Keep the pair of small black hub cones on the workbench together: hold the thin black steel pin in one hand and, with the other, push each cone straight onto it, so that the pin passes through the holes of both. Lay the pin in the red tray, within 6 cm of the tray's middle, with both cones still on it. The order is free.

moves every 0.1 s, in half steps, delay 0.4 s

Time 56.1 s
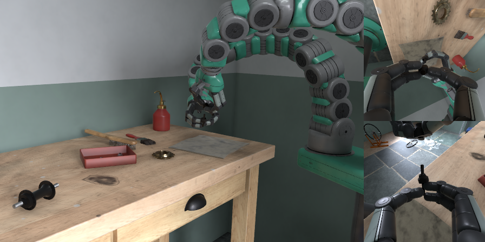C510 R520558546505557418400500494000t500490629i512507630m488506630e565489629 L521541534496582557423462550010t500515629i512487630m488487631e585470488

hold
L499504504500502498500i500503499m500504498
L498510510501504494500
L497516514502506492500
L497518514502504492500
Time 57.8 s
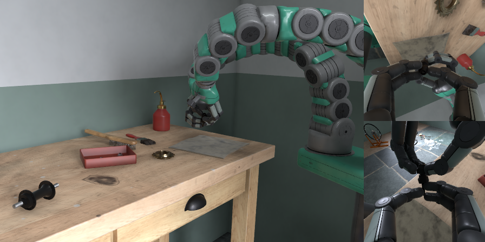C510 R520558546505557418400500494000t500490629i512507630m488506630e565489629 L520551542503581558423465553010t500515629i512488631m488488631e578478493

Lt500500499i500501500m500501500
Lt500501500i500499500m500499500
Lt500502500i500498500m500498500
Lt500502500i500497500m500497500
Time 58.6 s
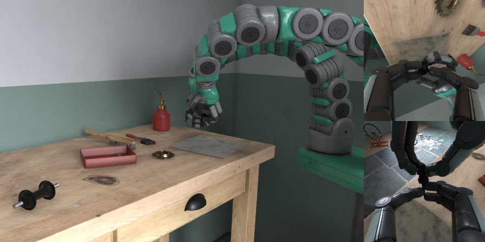C510 R520558546505557418400500494000t500490629i512507630m488506630e565489629 L520551542503581558423465553013t500516629i512487631m488486631e578478493

Li500498500
hold
hold
L501496496
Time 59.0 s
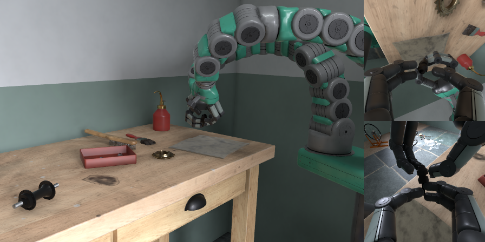C510 R520558546505557418400500494000t500490629i512507630m488506630e565489629 L520551542503581558423465553027t500523629i512479631m488479631e578478493

L500486490
L501472480
L501454467
L513448452
L531454437
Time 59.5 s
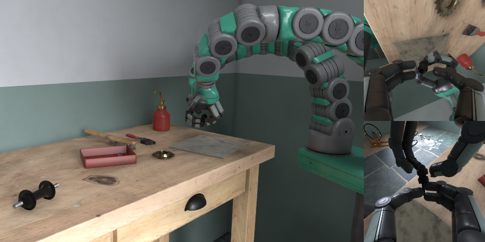C510 R520558546505557418400500494000t500490629i512507630m488506630e565489629 L520550542503581558423465553030t500524629i512478631m488477631e578478493

R494500499502502500500 L545466428
R482500498504504501500 L552472426
R461500493510510500500 L553476428
R435500487514516501500t500503499i500499500m500497498 L550480435
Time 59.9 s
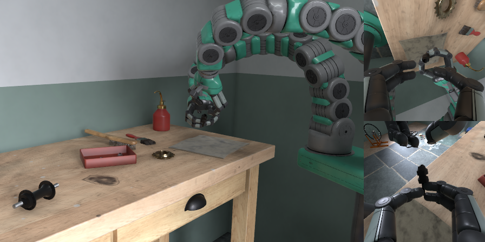C510 R520558546505557418400500494000t500490629i512507630m488506630e565489629 L522541534503581558423465553030t500524629i512478631m488477631e581474489

R418502481520520501500 L539484445
R406504479522524501500 L529490463
R400504479524528501500 L517496479
R400504479526530502500
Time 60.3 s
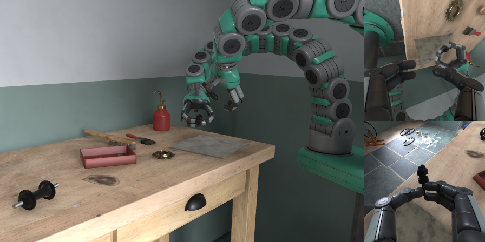C510 R514558545501561421400500499000t500490629i512507630m488506630e564487627 L533536520502581558423464552030t500524629i512478631m488477631e591465479

R404508478526528502500 L501500496
R406510481527528500500
R412510480527530500500 L500500500
R415514478527530500500
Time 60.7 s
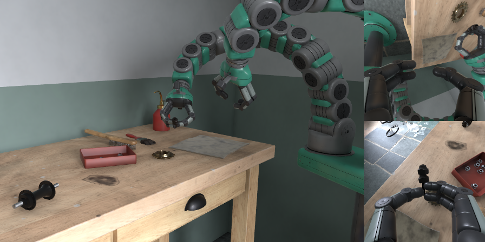C510 R495559541489572432401499514000t500490629i512507631m488506630e556481612 L538534513503581558423465553030t500524629i512478631m488477631e597462473

R420514480525530498500
R426516483526528496500
R432520484526528496500
R436520485526528496500
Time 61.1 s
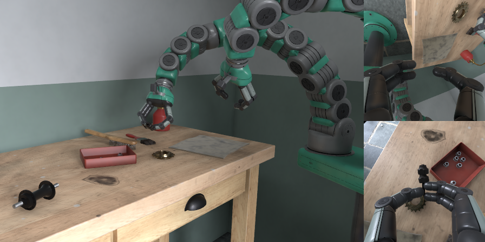C510 R476561537479583449405495532000t500490629i512507631m488506630e547477591 L538534513503581558423465553030t500524629i512478631m488477631e597462473

R442524485526528494500
R447522488524526493500
R459520489520520494500
R471516493513516497500
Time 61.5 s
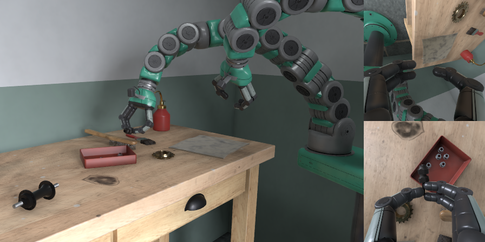C510 R461565533474592469413492548000t500490629i512507631m488506630e538481572 L538534513503581558423465553030t500524629i512478631m488477631e597462473

R482508496508510500500
hold
hold
R500498502
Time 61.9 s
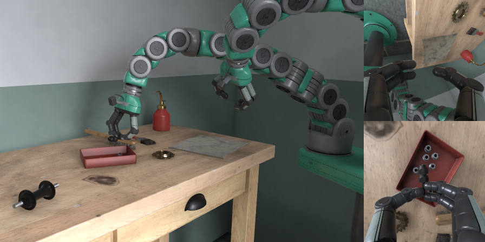C510 R451568531476596487420488559000t500490629i512507631m488506630e529492558 L538534513503581558423465553030t500524629i512478631m488477631e597462473

hold
Ri500498498
R500500500
R498504500502496500500
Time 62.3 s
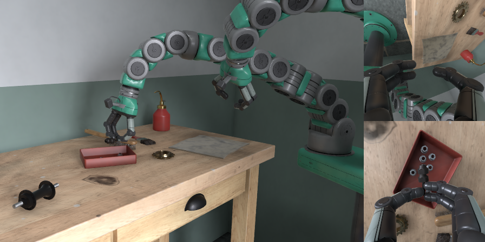C510 R450570531476597491422487562000t500490629i512507631m488506630e528496555 L538534513503581558423465553030t500524629i512478631m488477631e597462473

R496510499504492499500
R494520501509488498500
R492530500513484497500
R494540501515486495500
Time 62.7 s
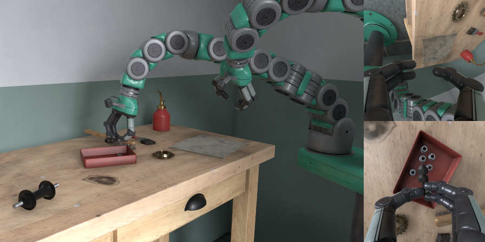C510 R450570531476597491422486561000t500490629i512507630m488506630e528496555 L538534513503581558423465553030t500524629i512478631m488477631e597462473

R497544497516490493500
R497538497512496494500
R498534498507498495500
R498522500
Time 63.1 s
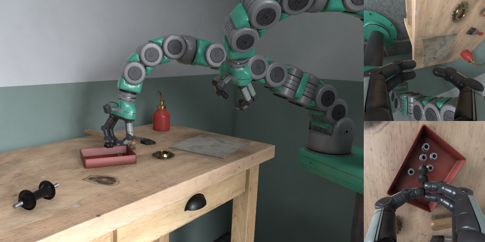C510 R449574531478597495417484553000t500490629i512507630m488506630e525501553 L538534513503581558423465553030t500524629i512478631m488477631e597462473

R498514498502500500500
R498510498
R499506496
R498502498
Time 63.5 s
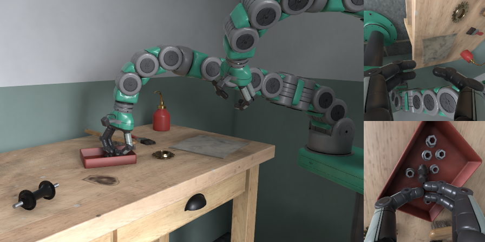C510 R448582531481598502414483549000t500490629i512507630m488506630e522511549 L538534513503581558423465553030t500524629i512478631m488477631e597462473

hold
hold
Rt500502499i500498499m500498499
Rt500501500i500499500m500499500
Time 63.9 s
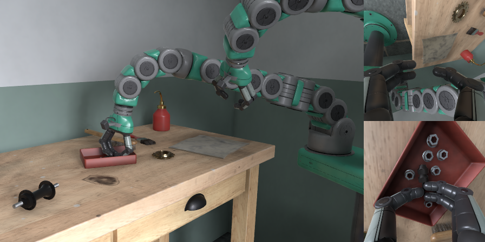C510 R448583530481598502415482549000t500490629i512507630m488506630e521513548 L538534513503581558423465553030t500524629i512478631m488477631e597462473

Rt500499500i500501500m500501500
Rt500498500i500502500
Rt500497500i500503500m500502500
Rt500497500i500504500m500505500
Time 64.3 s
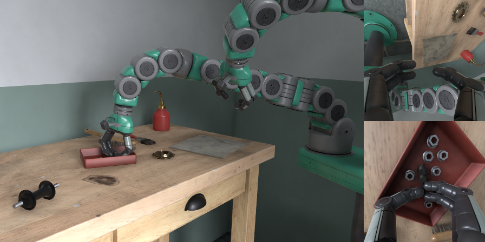C510 R448583530481598502415482549000t500490629i512507630m488506630e521513548 L538534513503581558423465553030t500524629i512478631m488477631e597462473

Rt500495500i500506500m500508500
hold
Rm500504500
hold
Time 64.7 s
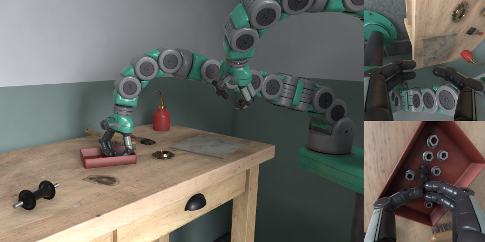C510 R448583530481598502415482549003t500488629i512509630m488508631e521513548 L538534513503581558423465553030t500524629i512478631m488477631e597462473

hold
R498492500
R498484500
R500474498
R504466501500500498500
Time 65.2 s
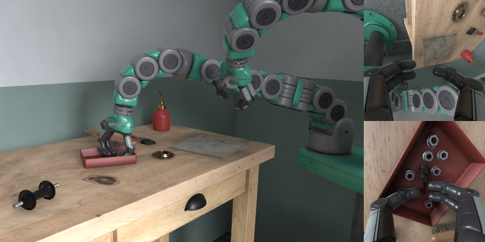C510 R448583530481598502415482549014t500484629i512514630m488515630e521513548 L538534513503581558423465553030t500524629i512478631m488477631e597462473

R508454502
R509446504e496512501
R511450505e502502500
R509464506e504492501
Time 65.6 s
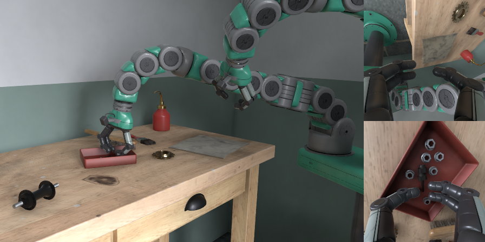C510 R448579530481598502415482549014t500484629i512515630m488515630e521513548 L538534513503581558423465553030t500524629i512478631m488477631e597462473

R505484503
hold
hold
hold
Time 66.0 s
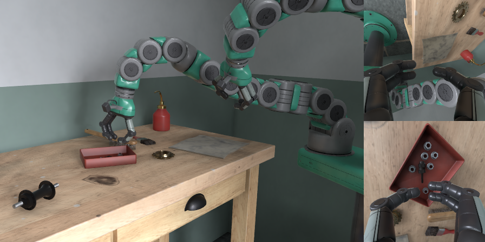C510 R450569531481598502415482549014t500484629i512515630m488515630e521514548 L538534513503581558423465553030t500524629i512478631m488477631e597462473

R502498500500494500500e503486505
R504500501500488498500
R505500503502480498500
R507502506503470497500
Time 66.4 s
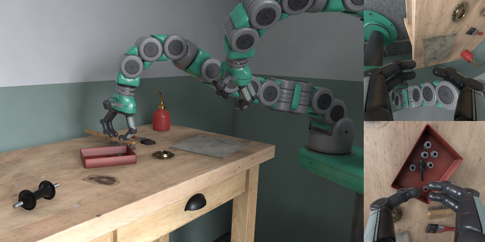C510 R450568531481598502415483549014t500484629i512515630m488515630e521513548 L538534513503581558423465553030t500524629i512478631m488477631e597462473

R511504507503464497500
R511506505503462497500
R511500505503460497500
R511504505503460497500
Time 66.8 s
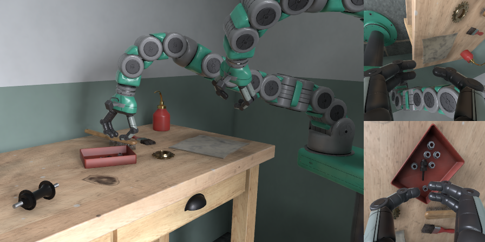C510 R451568531482598502410483540014t500484629i512515630m488515630e522509549 L538534513503581558423465553030t500524629i512478631m488477631e597462473

R511504505503460497500
R511502505503460497500
R511504507503460497500
R511504505500462498500
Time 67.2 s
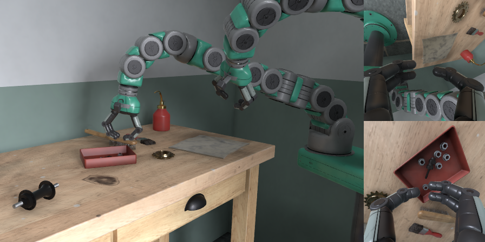C510 R453569532485599499402485513014t500484629i512515630m488515630e523503553 L538534513503581558423465553030t500524629i512478631m488477631e597462473

R509502504500462498500
R509500504500466498500
R507502504500474498500
R505500503500482500500
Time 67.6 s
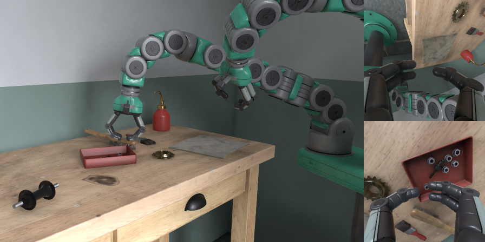C510 R456570534487599498402487484014t500484629i512515630m488515630e524501556 L538534513503581558423465553030t500524629i512478631m488477631e597462473

hold
hold
R500502500500500498500
R500502500
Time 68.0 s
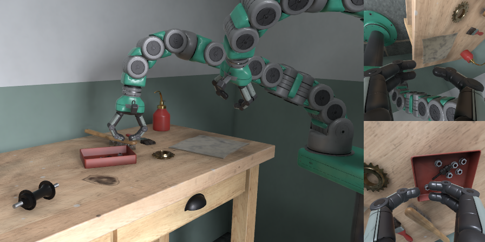C510 R457570534488599495408487464014t500484629i512515630m488515630e525499558 L538534513503581558423465553030t500524629i512478631m488477631e597462473

hold
Rt500500508i500490503m500490503
Rt500511508i500493504m500493504
Rt500518499i500496504m500495504
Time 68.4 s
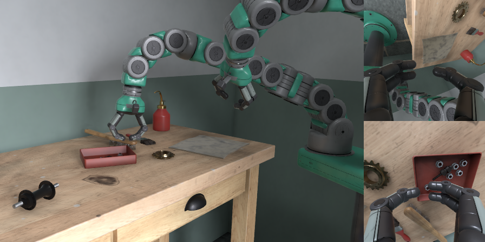C510 R457570534489599495409488461014t500484629i512515630m488515630e525499559 L538534513503581558423465553030t500524629i512478631m488477631e597462473

Rt500525487i500502505m500502505
Rt500524484i500504506m500504506
Rt500522483i500505506m500505506
Rt500520480i500505505m500505505
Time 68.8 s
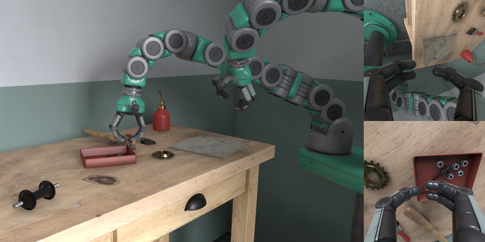C510 R457570534489599495408488462003t500488637i512509634m488509634e525499559 L538534513503581558423465553030t500524629i512478631m488477631e597462473

Rt500514483i500506505m500506505
Ri500506505m500506505
Rt500504495
hold
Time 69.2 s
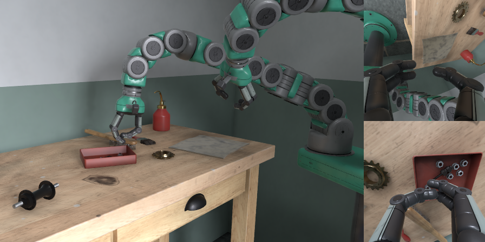C510 R457570534489599495408488462000t500517619i512514641m488514641e525499559 L538534513503581558423465553030t500524629i512478631m488477631e597462473

hold
R500514498
R503528497
R505538497
R502540498
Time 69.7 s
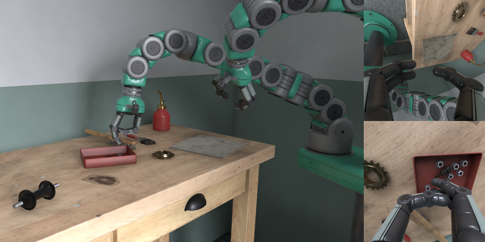C510 R457570534489599495408488462000t500528606i512521646m488521647e525499559 L538534513503581558423465553030t500524629i512478631m488477631e597462473

R498534498
R500528500
R500518500
R496510499
